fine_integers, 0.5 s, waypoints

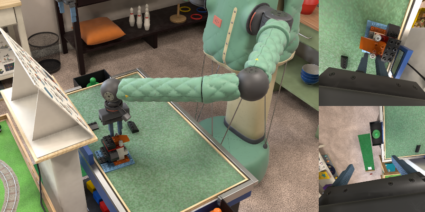R 773 -411 371, 0 0 -100, 0 100 0, 110. L 892 174 117, 0 0 -100, 98 -18 0, 22. Base. Camera 1488 1255 1198, -48 -63 -61, -80 60 1
77342,-41115,37051,-6,-31406,4,11000,89172,17424,11722,-24140,-20055,-18,2225,0,0,0

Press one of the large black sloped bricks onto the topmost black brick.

77398,-41092,37004,3,-31383,5,11000,89314,16147,16068,-20905,-23488,-31,6225,-15,4,3
